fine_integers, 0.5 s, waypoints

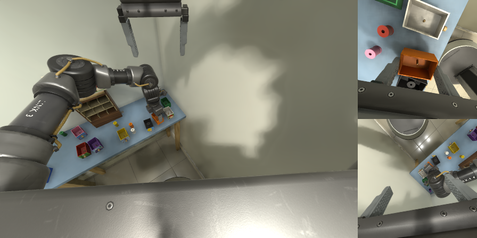R 440 30 513, 0 0 -100, 0 100 0, 110. L 551 106 64, 0 1 -100, -83 -56 0, 69. Base. Camera 121 -4 672, 55 -3 -84, -6 -100 0
43990,2967,51338,3,-31411,-2,11000,55067,10639,6385,-27722,14710,73,6925,0,0,0

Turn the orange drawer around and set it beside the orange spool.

43966,2983,51346,4,-31416,-2,11000,55257,11595,10236,-30817,5959,53,6636,-1,0,1
